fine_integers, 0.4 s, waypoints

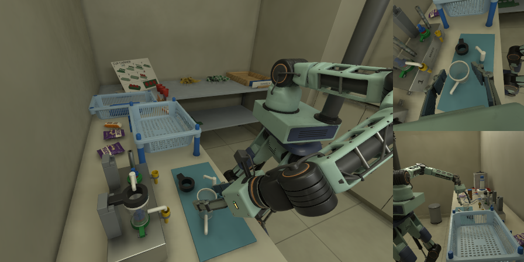R 411 311 93, 41 -59 -69, -82 -57 0, 75. Base. Camera 515 655 509, -15 -86 -49, -99 16 3
41060,31132,9347,22997,-12081,9758,7509,0,0,0

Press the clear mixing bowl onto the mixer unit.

41060,31131,9363,22924,-12112,9699,2771,-7,12,-1
